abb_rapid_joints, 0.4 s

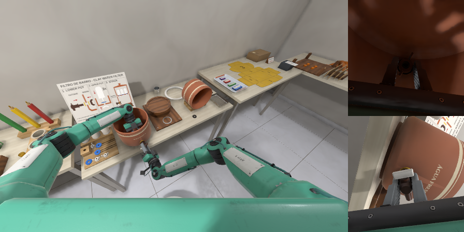R joints 49 -3 -123 72 -53 -69 4, 508 204 54, 82 57 1, -32 45 83, 21. L joints 54 36 -73 65 98 -91 60, 568 247 65, -48 -34 -81, 58 -81 -1, 28. Torso joints 701. Base. Head 0 48. Camera 134 2 770, 67 0 -75, 0 -100 0
T_ROB_R: MoveAbsJ [49.5,-2.9,-122.8,71.9,-53.0,-69.4,4.1], vmax, fine, tool0;
T_ROB_R: g_MoveTo 20.8;
T_ROB_L: MoveAbsJ [54.4,35.7,-73.3,64.8,97.6,-91.1,59.9], vmax, fine, tool0;
T_ROB_L: g_MoveTo 28.1;
Set_torso [700.7];
Set_base [0.0,0.0,0.0];
Set_head [0.0,48.0];

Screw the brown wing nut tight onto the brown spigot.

T_ROB_R: MoveAbsJ [49.5,-2.9,-122.8,71.8,-52.9,-69.3,4.1], vmax, fine, tool0;
T_ROB_R: g_MoveTo 0.0;
T_ROB_L: MoveAbsJ [54.0,34.6,-73.0,62.4,98.3,-91.8,58.3], vmax, fine, tool0;
T_ROB_L: g_MoveTo 0.0;
Set_base [0.0,0.1,0.0];
